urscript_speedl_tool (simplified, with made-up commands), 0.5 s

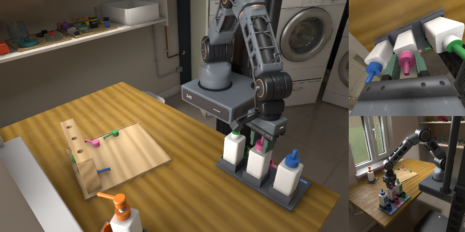R 237 483 566, 0 100 0, -53 0 85, 35. Base. Camera 647, -3 55 84, 100 5 0

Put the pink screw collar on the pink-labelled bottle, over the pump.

speedl(in_tool([0.000, 0.001, 0.001, 0.00, 0.00, 2.16]), a=5)
rq_move(162)
set_base([0.000, 0.000, 0.000])
